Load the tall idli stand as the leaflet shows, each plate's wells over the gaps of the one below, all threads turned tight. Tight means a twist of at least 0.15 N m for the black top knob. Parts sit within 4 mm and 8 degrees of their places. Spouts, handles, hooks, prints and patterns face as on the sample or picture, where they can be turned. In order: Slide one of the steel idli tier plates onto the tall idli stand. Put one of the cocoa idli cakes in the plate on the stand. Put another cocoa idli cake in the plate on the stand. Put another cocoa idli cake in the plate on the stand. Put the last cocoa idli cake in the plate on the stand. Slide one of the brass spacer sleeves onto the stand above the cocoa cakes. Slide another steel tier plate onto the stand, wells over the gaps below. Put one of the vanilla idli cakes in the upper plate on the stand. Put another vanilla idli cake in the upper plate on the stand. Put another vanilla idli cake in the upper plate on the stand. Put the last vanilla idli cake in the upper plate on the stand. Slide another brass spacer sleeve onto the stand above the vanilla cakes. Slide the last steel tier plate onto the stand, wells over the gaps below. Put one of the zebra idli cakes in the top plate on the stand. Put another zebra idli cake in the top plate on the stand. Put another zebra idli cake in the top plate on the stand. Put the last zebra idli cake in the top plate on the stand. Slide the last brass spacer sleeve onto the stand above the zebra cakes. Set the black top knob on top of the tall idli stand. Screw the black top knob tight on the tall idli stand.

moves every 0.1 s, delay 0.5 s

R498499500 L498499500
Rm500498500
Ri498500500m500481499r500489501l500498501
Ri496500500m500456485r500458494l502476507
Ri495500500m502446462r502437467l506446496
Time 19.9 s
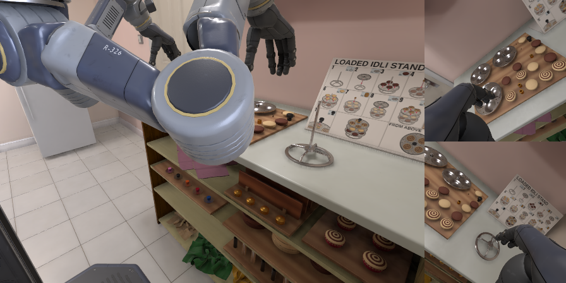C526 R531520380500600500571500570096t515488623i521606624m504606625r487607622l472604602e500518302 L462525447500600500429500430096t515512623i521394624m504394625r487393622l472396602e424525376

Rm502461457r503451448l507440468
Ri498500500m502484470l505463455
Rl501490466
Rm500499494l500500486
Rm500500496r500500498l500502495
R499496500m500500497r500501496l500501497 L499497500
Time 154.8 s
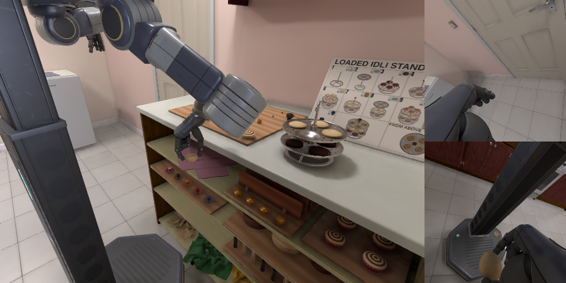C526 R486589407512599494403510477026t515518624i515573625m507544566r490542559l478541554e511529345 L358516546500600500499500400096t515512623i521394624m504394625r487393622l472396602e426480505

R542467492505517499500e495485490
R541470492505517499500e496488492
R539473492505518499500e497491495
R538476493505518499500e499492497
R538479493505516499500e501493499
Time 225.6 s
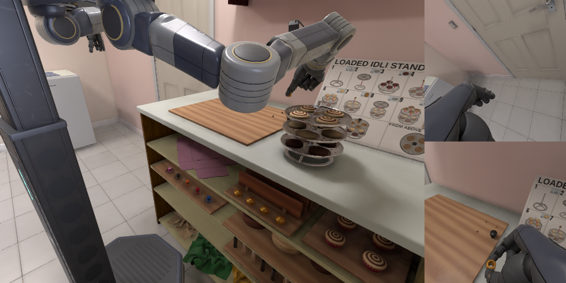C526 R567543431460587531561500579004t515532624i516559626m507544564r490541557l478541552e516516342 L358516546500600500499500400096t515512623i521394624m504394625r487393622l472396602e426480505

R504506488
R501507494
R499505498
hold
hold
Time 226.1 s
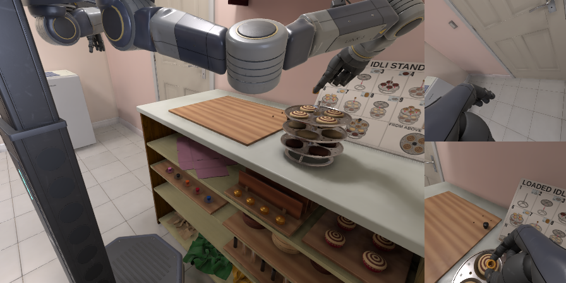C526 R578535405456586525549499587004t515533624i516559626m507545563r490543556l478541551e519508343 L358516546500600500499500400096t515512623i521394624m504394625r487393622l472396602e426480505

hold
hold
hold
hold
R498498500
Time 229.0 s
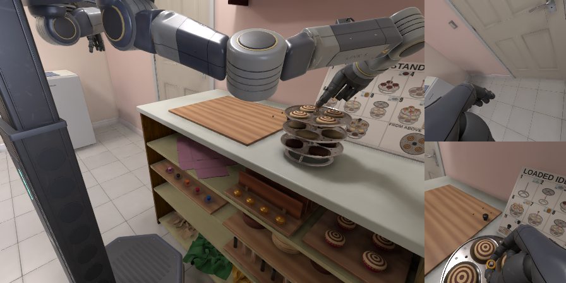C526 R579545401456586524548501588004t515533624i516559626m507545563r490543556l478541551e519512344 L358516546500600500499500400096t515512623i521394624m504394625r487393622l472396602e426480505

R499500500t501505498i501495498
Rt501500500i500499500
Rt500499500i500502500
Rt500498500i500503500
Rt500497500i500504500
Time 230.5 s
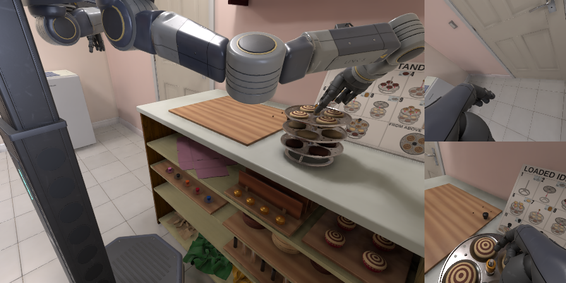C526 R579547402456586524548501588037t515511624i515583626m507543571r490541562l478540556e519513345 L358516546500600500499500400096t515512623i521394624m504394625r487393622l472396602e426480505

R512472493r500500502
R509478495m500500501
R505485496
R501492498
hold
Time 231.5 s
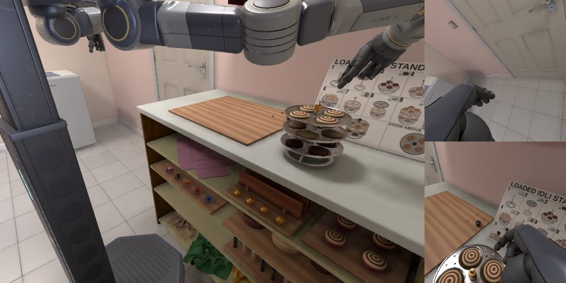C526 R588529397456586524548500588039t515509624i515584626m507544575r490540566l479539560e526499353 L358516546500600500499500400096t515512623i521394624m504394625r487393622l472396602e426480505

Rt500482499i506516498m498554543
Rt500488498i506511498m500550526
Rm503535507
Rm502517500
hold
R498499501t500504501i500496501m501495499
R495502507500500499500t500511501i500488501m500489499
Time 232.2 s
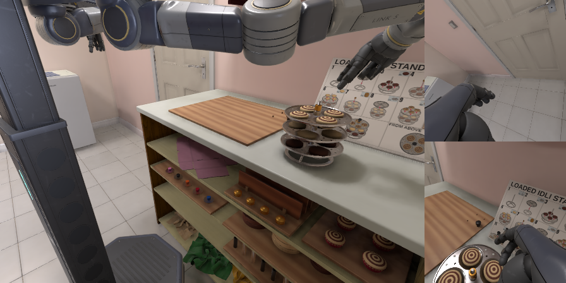C526 R588529397456586524548501588074t515494624i520600626m503568618r490540566l479539560e526499353 L358516546500600500499500400096t515512623i521394624m504394625r487393622l472396602e426480505

R490505514499500498500t500515501i500487501m500489500
R480509524498500496500t500513500i500489499m500487500e490514481
R472512532498500495500t500512500i500489500m500487500e484518477
R465515538498500495500t500502500i499500500m500497500e485520481
R464515540497500494500t500507500i500497500m500498500r500500499l500500499
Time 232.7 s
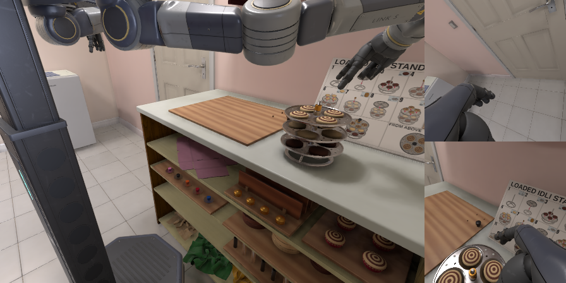C526 R588529397456586524548501588096t515489623i524604625m506604625r490540566l479539560e526499353 L358516546500600500499500400096t515512623i521394624m504394625r487393622l472396602e426480505

R464515541497500494500t500503500i500496500m500497500r499500500l501500500
R464515542498500494500t500504500i500496500m500495500e494512496
R463516541498500494500t501500500i500499500m500499500e497508499
R465516541497500494500t500505500i500498500m500499500l500500499e502505505
R471517544497500494500t500502500i500497500m500499500l499500500e508503513
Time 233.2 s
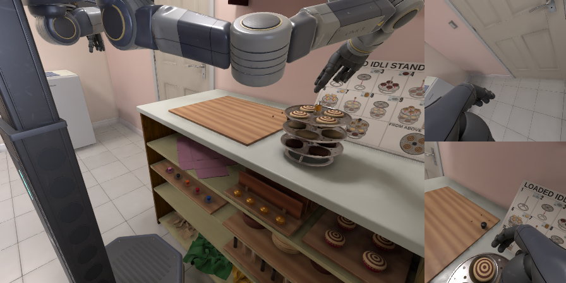C526 R578535411462590520548500588063t515508624i524587626m506585625r490540566l479539560e519507344 L358516546500600500499500400096t515512623i521394624m504394625r487393622l472396602e426480505

R480518547497500493500t500503500i500498500m500497500l500500499e514500522
R496518548496500492500t500499500i500499500m500499500l500500501e519497531
R513517546496500492500l501500500e522495541
R529514540496500492500e520494544
R539512533497500493500e516496545
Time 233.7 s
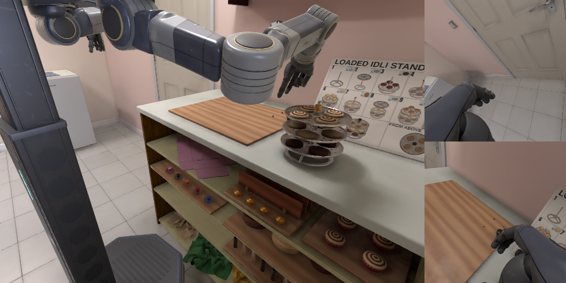C526 R559544434472595515548500588056t515512624i524584625m506583625r490540566l479539559e517513342 L358516546500600500499500400096t515512623i521394624m504394625r487393622l472396602e426480505

R543511529497500493500e513497547
R543512527497500493500e509498547
R537519523497500493500e505501543
R529526517498500493500
R516525509498500495500
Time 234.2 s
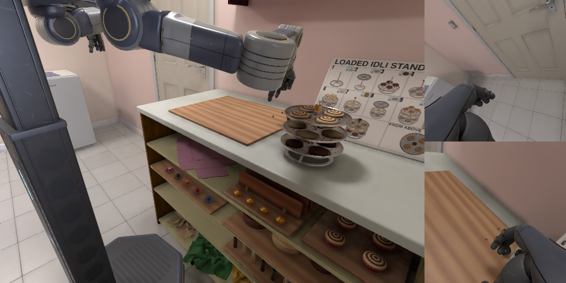C526 R562554459485599507548501588053t515513624i524581625m506581625r490540566l479539559e527511360 L358516546500600500499500400096t515512623i521394624m504394625r487393622l472396602e426480504

R506519502499500497500
R501511498
R500503498500501499500
hold
hold
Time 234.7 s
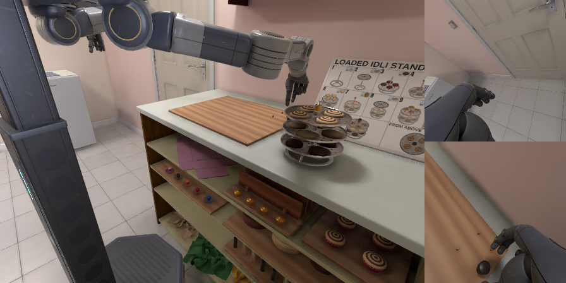C526 R583565473497600501547500588053t515513624i524581625m506581625r490540566l479539559e531512383 L358517546500600500499500400096t515512623i521394624m504394625r487393622l472396602e426480505

R499503500t500504500i500496500m500496500
R499509499t500505500i500495500m500495500
R499513499i500495500m500495500
R499513499t500504500i500495500m500495500
R499511500t500504500i500495500m500495500
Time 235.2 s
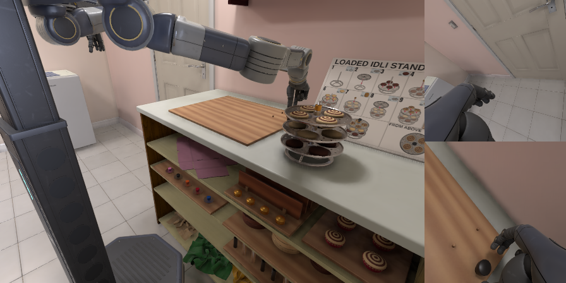C526 R585570474499600500548500588053t515513624i524581625m506581625r490540566l479539559e531514385 L358516546500600500499500400096t515512623i521394624m504394625r487393622l472396602e426480505

R499510500t500504500i500495500m500495500
R499505499t500504500i500495500m500495500
Rt500504500i500495500m500495500
R499499499t500504500i500494500m500495500
Rt500505500i500494500m500495500
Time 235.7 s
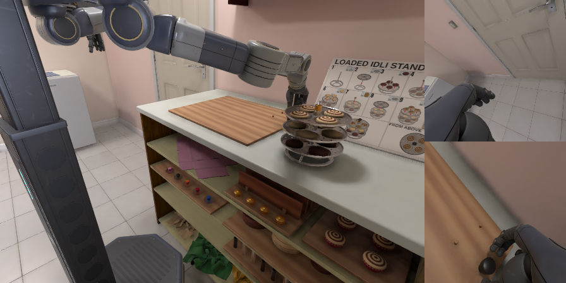C526 R585575474499600500548500588042t515518624i524575626m506575625r490540566l479539559e530517386 L358516546500600500499500400096t515512623i521394624m504394625r487393622l472396602e426480505

Rt500505500i500494500m500495500
Rt499500500i500496500m500495500
Rt500506499i500497499m500498499
Rt501512497i499496498m500497498r500500497l500500498
Rt502518495i499494497m500496497
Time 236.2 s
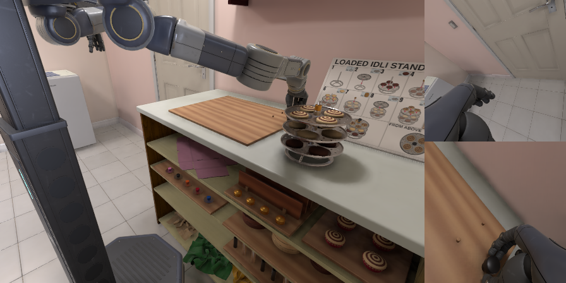C526 R585578474499600500548500588028t515524625i524567626m506567625r490540566l479539559e529518387 L358516546500600500499500400096t515512623i521394624m504394625r487393622l472396602e426480505

R499498499t501516496m500495498r500500497l501500497
R499490499i499491498m500493497r500500497
R499480499l501501498e504487499
R498467497r500500497l501501498
R497457493500499500500
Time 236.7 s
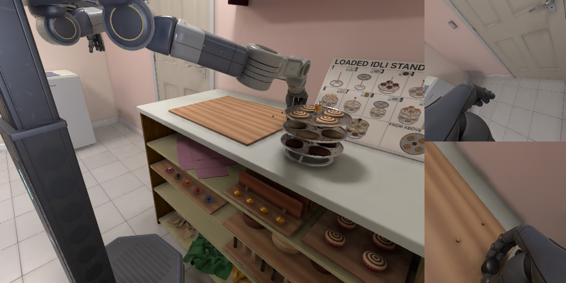C526 R585578474499600500548500588023t515525625i524563626m506564625r490540565l479539559e529518387 L358516546500600500499500400096t515512623i521394624m504394625r487393622l472396602e426480505

R498455484500495500500t502515496r500501497l500500498
R497459475500491500500
R496466467500487500500r500501497l500500498e500490476
R496473461500483500500e498492474
R495477456500482500500e496495473
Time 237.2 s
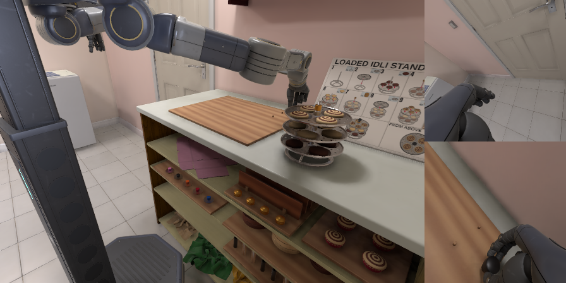C526 R585570473500600500548500588022t515527624i524563626m506564625r490540561l479540555e531514385 L358516546500600500499500400096t515512623i521394624m504394625r487393622l472396602e426480505

R495480453500482501500m499493498r500501499l500501499
R495481451500481501500
R495481451500481501500
R495481451500481500500
R495481452500481500500e497488486
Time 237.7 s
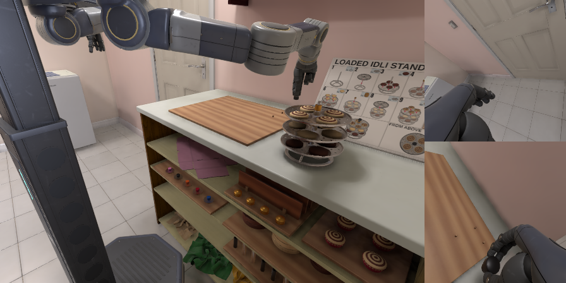C526 R584550459500600500530500595022t515527624i524563626m506564625r490541557l479540552e531507372 L358516546500600500499500400096t515512623i521394624m504394625r487393622l472396602e426480505

R495482454500482501500
R495484455499482501500
R495488456499483500500
R495492457500485500500
R495498467500488501500
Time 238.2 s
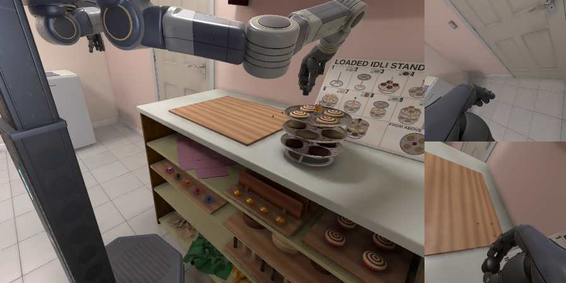C526 R581540433500600500495500600022t515527624i524563626m506564625r490542556l478541551e528506359 L358516546500600500499500400096t515512623i521394624m504394625r487393622l472396602e426480505

R497502478499492501500
R498505489499496500500
R498507495e500499498
R498505498
hold
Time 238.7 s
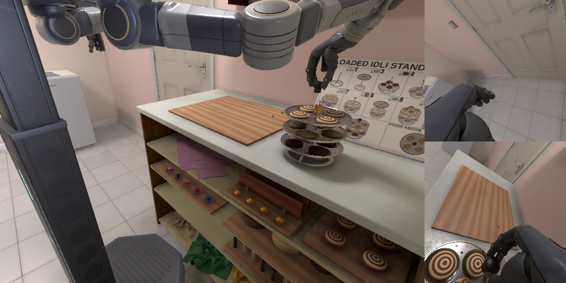C526 R579532408500600501464500593021t515527624i524563626m506564625r490542556l478541551e526501353 L358516546500600500499500400096t515512623i521394624m504394625r487393622l472396602e426480505

hold
R498500500t503515496i498491497r500501499l500501500
R498502501
R498503501
R498503500
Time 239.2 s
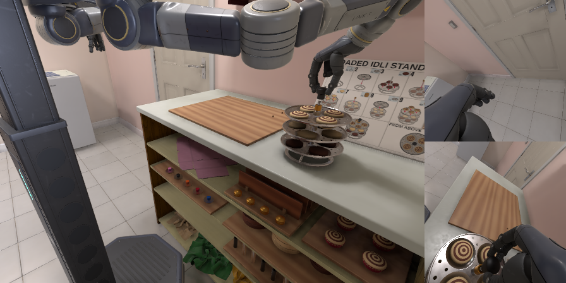C526 R578535402500600500457500590021t515527624i524563626m506564625r490542556l478541551e525501352 L358516546500600500499500400096t515512623i521394624m504394625r487393622l472396602e426480505

R498504500
R498504500
hold
hold
hold
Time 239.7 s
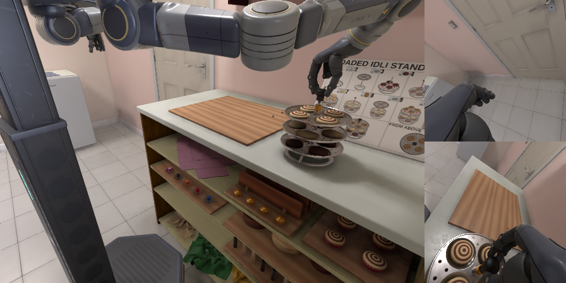C526 R578536402500600500457500590021t516526624i524563626m506563625r490543556l478542551e525501352 L358516546500600500499500400096t515512623i521394624m504394625r487393622l472396602e426480505

R498500499500505500500
R499501499500511500500
R498501499500521500500t501515496m501494498
R498501499500531500500
R498501499500540500500e476511468
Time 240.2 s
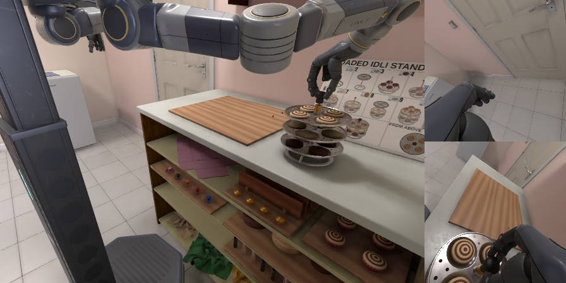C526 R578538402500600500457500590021t516526624i524563626m506563625r490543556l478542551e525502351 L358516546500600500499500400096t515512623i521394624m504394625r487393622l472396602e426480505

R498501499500547500500
R498501499500550500500
R498501499500550500500e478496476
R497501500500548500500
R497501500500546500500e494493493
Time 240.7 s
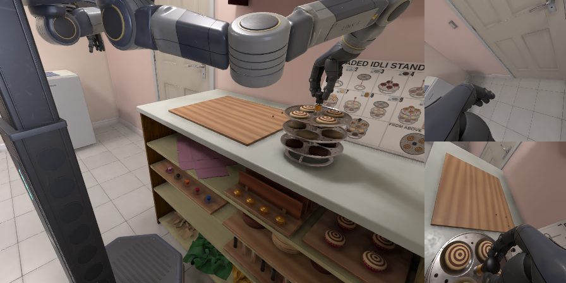C526 R578538402500600500494500600022t515526624i524563625m507564625r490543556l478542551e520507344 L358516546500600500499500400096t515512623i521394624m504394625r487393622l472396602e426480505

R497501500500546500500
R497501500500546500500t505515496m499492497
R497501500500547500500e517483514
R497501500500549501500
R497501501499550501500
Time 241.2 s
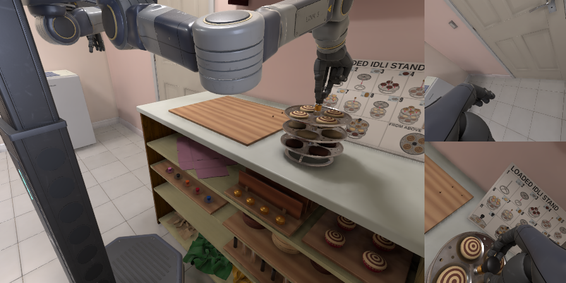C526 R578538402500600500575500566022t514527624i524563625m507564625r490543556l478542551e507506330 L358516546500600500499500400096t515512623i521394624m504394625r487393622l472396602e426480505

R498501501499550501500e531491541
R498501501499546500500
R497501502499540500500e522487535
R497501502499530501500e515480527 Le500504500
R498501501499519501500e509480520
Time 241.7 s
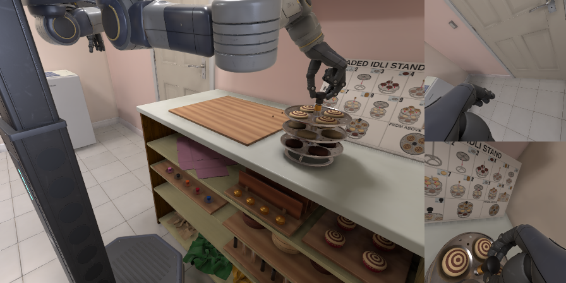C526 R578538402500600501599500483021t515527624i524564625m506564625r490543556l478542551e513500334 L358516546500600500499500400096t515512623i521394624m504394625r487393622l472396602e426480504

R498500501500510501500
R497500501500504500500
hold
R498501502500500501500
hold
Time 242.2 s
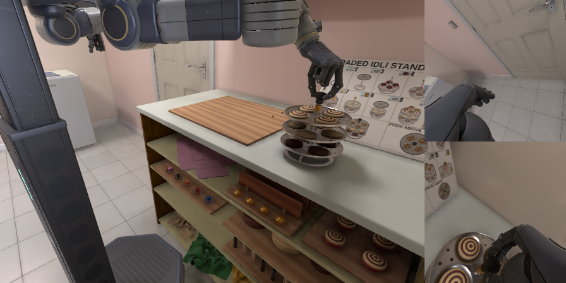C526 R578538402501600500563500423021t516527624i524564625m506564625r490543556l478542551e525494352 L358516546500600500499500400096t515512623i521394624m504394625r487393622l472396602e426480505

Rt502513497
R498501502500498500500t501506499i499496499m500497499e500497500
R498501502500497500500t500499500i500501500m500501500e499492499
R498501502500493501500t500498500i500502500m500502500e498488498
R498500501500489501500t500497500i500502500m500503500
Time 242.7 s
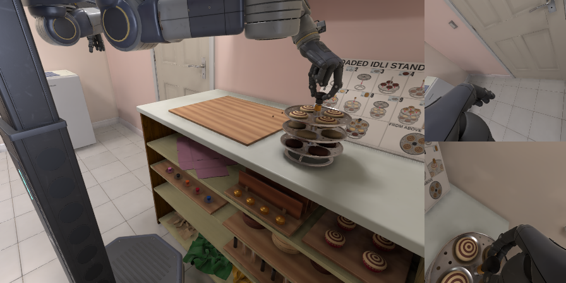C526 R578538402500600500558500419021t516527624i524564625m506564625r490543556l478542551e526491354 L358516546500600500499500400096t515512623i521394624m504394625r487393622l472396602e426480505

R498500501500481500500t500496500i500503500m500503500e492495485
R499500500501472500500i500505500m500505500r500498502l500499502
R499499499501462500500i500505500m500504500r500499503
R498498499500454500500i500503500r500498507l501498505
R498498499500451500500t499500500l501499503
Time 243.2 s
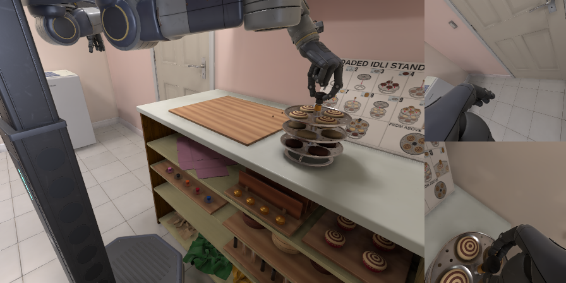C526 R578538402500600500564500423026t516526624i524567626m506566625r490543556l478542551e526488353 L358516546500600500499500400096t515512623i521394624m504394625r487393622l472396602e426480505

R499499499501451500500i500499500m500499500e474516469
R500499499501453499500r500500502l501499503
R500499499501455499500r500500502
R499499499500457500500r500500502
R499498498500458500500r500500502l500500502
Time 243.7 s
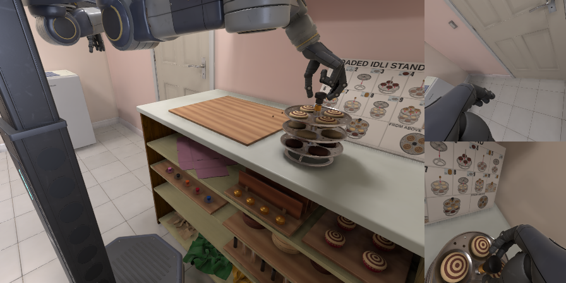C526 R578539402499600500598500480035t516522624i524572626m506572625r490541561l478540555e517489339 L358516546500600500499500400096t515512623i521394624m504394625r487393622l472396602e426480505

R499499499500457500500e506513506
R499500499500454500500e513508513
R500498500500452499500
R499498500501450499500e528502530
R498500500500448500500
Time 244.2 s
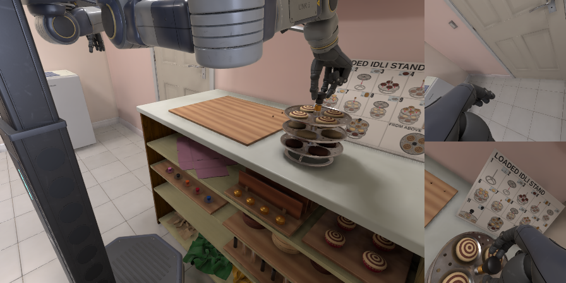C526 R578538402499600500579501561034t515522624i524571626m506571625r490540565l479539558e506498328 L358516546500600500499500400096t515512623i521394624m504394625r487393622l472396602e426480505

R499498500500450499500
R499498500500458499500e527487541
R498499499500468500500
R498499499499479500500
R498499499499488499500
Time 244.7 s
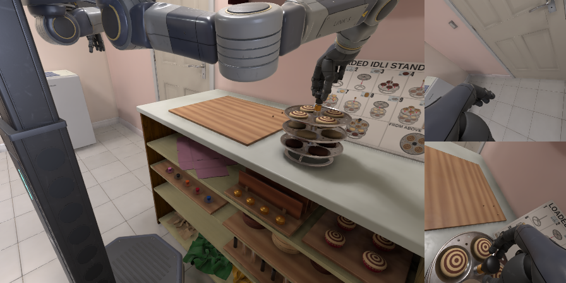C526 R578538402499600500502500600034t515522624i524571626m506571625r490540566l479539560e515503336 L358516546500600500499500400096t515512623i521394624m504394625r487393622l472396602e426480505

hold
R499499499500499500500
hold
hold
Rt500504500i500493500m500495500
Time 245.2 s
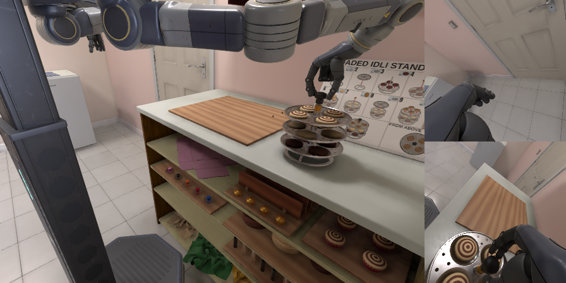C526 R578538402500600500443500582034t515522624i524571626m506571625r490540566l479539560e527499355 L358516546500600500499500400096t515512623i521394624m504394625r487393622l472396602e426480505

R499500500
Rt500504500i499493499m500495500
Rt500504500i499498499m500495500
Rt500501500m500495500
R499500500500501500500m500499500
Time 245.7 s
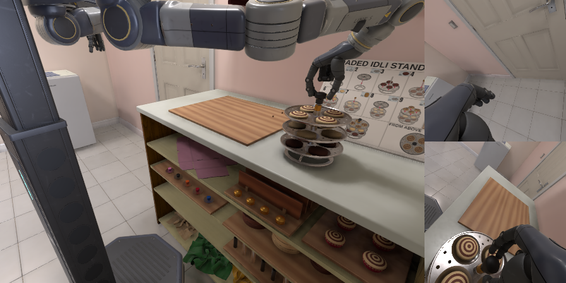C526 R578538402500600500441500581033t515522624i524571626m506571625r490540566l479539560e527498356 L358516546500600500499500400096t515512623i521394624m504394625r487393622l472396602e426480505

R499500500500505500500t501507498i500495499m500497498r500500499l500500499
R499501499500511500500t501514496i499492498m500495497r500500497l500500497
R498501499500521500500t502518496i499491498m500492497l501500497e489507477
R498501499500531500500t502516496r500500497
R498501499500542500500i498491498r500500497l501501497e475510460
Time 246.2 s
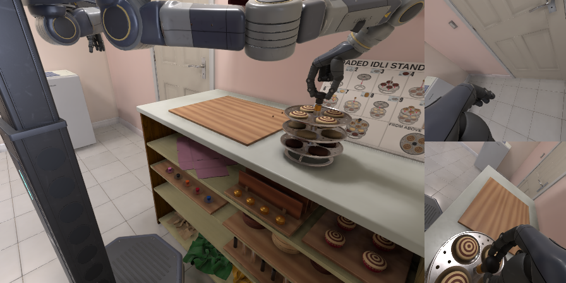C526 R578538402500600500442500581024t515526624i524566625m506564626r490540566l479539560e527498356 L358516546500600500499500400096t515512623i521394624m504394625r487393622l472396602e426480505

R498501499500550500500
R498501499500552500500r500500497l500500498e469503462
R498501500500552500500r500500497l500500498
R498501500500548499500e478487477
R498501500500544499500
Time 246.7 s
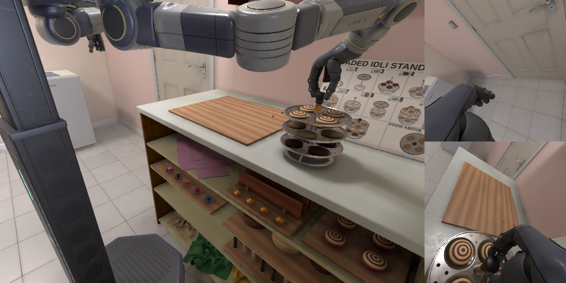C526 R578538402500600500477500597021t514528624i524565625m506564625r490540562l479539556e522501347 L358516546500600500499500400096t515512623i521394624m504394625r487393622l472396602e426480505

R498501500500542500500r499501498l500501499
R498501500500541500500
R498501501500541500500
R498502501500544500500t503516495r500502499l500501499
R498502501500547500500
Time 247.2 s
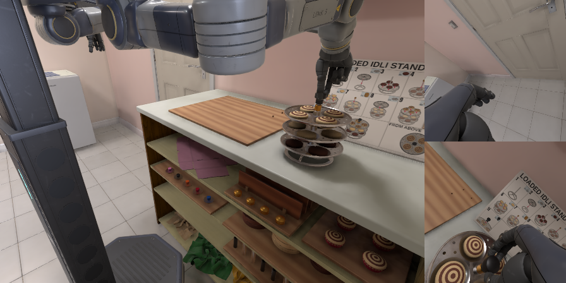C526 R578538402500600500564500577021t514527624i524565626m506564625r491540558l479540553e508500329 L358516546500600500499500400096t515512623i521394624m504394625r487393622l472396602e426480505

R498502501500550500500e528487533
R499501501499552501500
R499501501499549501500e529494543
R499501502499542500500
R499501501499532500500t505517495
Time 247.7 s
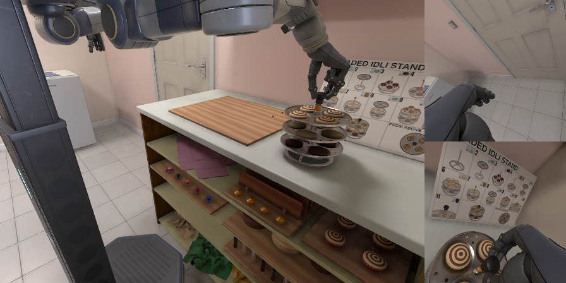C526 R578539402500600501600500506021t514528624i523564626m506564625r490542556l478541551e509489330 L358516546500600500499500400096t515512623i521394624m504394625r487393622l472396602e426480505

R499500501500521501500
R499499501500511501500
R499500501500504500500
hold
hold
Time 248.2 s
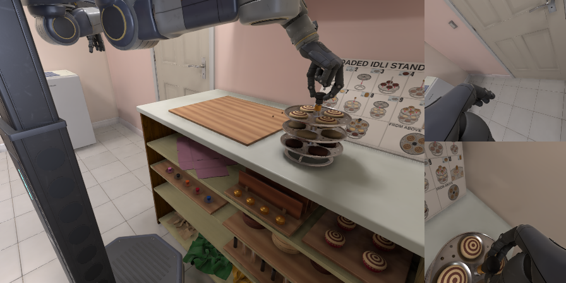C526 R578539402501600500570500428021t513527624i523564625m506564625r490542556l478542551e523485349 L358516546500600500499500400096t515512623i521394624m504394625r487393622l472396602e426480505

hold
R499500500500498501500t502508499i500495499m500497499e500496501
R499499500500496501500t499500500i500499500m500499500
R499500500500492500500t500499500i500502500m500502500
R499500500500486500500t500498500i499503500m500503500
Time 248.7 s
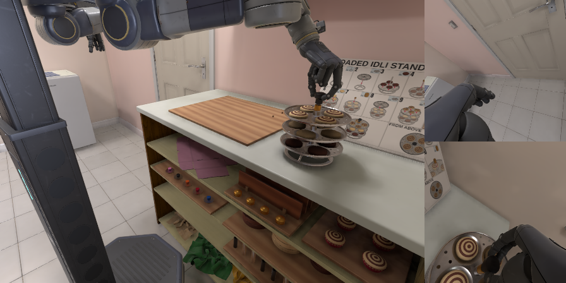C526 R578538402501600500559500419021t514527624i523564626m506563625r490542556l478542551e526486354 L358516546500600500499500400096t515512623i521394624m504394625r487393622l472396602e426480505

R499499500500477500500t500497500i500504500m500504500
R499499500500469500500t500496500i500505500m500506500r500499502l500499501e485497474
R498499499500459500500t500498500r500497503l500499504
R498499498500451500500r500499506l500499503
R498499498501449500500t501500500r500499504l501499505e471512463
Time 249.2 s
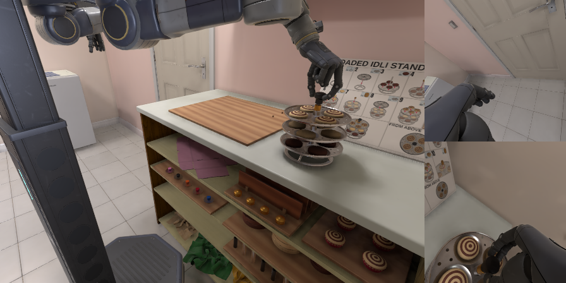C526 R578539402500600500566500425025t514525624i524566626m506565625r490542556l478542551e525485353 L358516546500600500499500400096t515512623i521394624m504394625r487393622l472396602e426480505

R499499499501450500500l500500503e474508471
R500498500501453500500r500500502l500500503
R500498500501457499500r500500502e487516487
R500499499501458499500r500500502
R499499499500458500500r500500502l501500501
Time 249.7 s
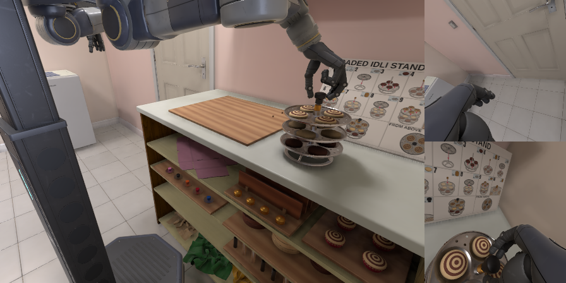C526 R578539402499600500599501488034t514522624i524572626m506571625r490540561l478540554e515487337 L358516546500600500499500400096t515512623i521394624m504394625r487393622l472396602e426480505

R499500499500457500500r500500502e510516509
R499499499500454500500l500499501
R499498499500451499500l500499501
R498499500500449499500e528503532
R499500500500449500500
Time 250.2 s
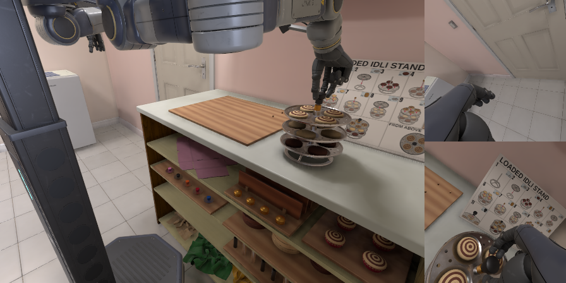C526 R578538402500600500575500567034t515522624i524572626m506572625r490540564l478540558e506494327 L358516546500600500499500400096t515512623i521394624m504394625r487393622l472396602e426480505

R499499500500454500500
R498499500500461499500
R498498500500472499500e516489530
R498499499499483500500
R498499499499492500500
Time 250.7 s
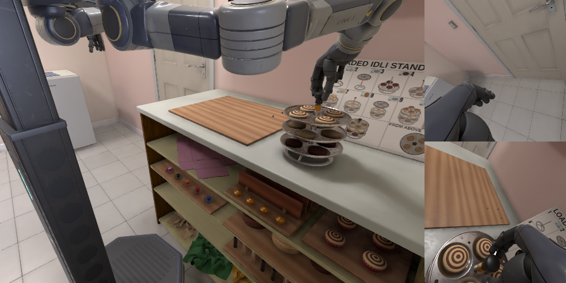C526 R578538402500600500504500600034t515522624i524572626m506572625r490540566l479539560e516501337 L358516546500600500499500400096t515512623i521394624m504394625r487393622l472396602e426480505

hold
R499499499
hold
Rt500502500i500496499m500497500
Rt500504500i500493499m500495500
